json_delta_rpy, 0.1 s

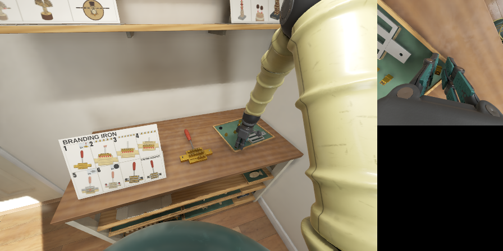R 705 -287 46, 0 -1 -100, -80 60 0, 19. Base. Camera 136 6 662, 77 6 -64, 7 -100 0

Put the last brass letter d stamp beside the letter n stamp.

{"arm": {"position": {"x": 0.5, "y": -0.3, "z": -2.4}}}
